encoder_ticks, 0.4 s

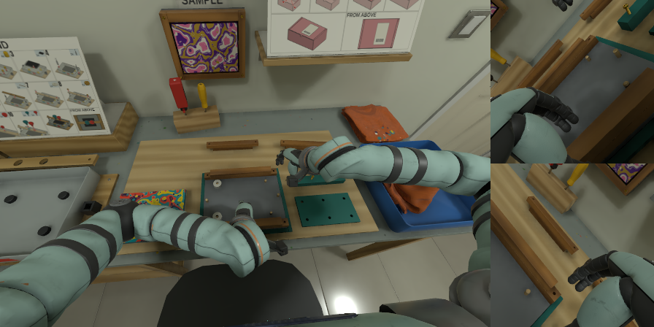R joints 52 66 -57 137 65 -88 100, 403 -151 133, -2 9 -100, 98 20 0, 62, tips 13 2 105, 18 77 106, 4 76 105. L joints 52 15 -80 126 79 -158 168, 288 -28 62, 1 -1 -100, -100 0 -1, 49, tips 12 -8 105, 18 -70 106, 3 -70 105. Torso joints 262. Base. Camera 124 -8 579, 58 -5 -81, -8 -100 1
2644,2795,1396,3611,2783,1048,3191,62,13,2,105,18,77,106,4,76,105,2639,2218,1138,3483,2943,245,3955,49,12,-8,105,18,-70,106,3,-70,105,262,0,0,2048

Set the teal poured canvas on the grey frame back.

2684,2562,1317,3566,2757,841,3421,61,13,3,105,18,77,106,4,76,105,2650,2393,1204,3572,2834,456,3766,62,12,-2,105,18,-77,105,3,-77,105,262,0,0,2048
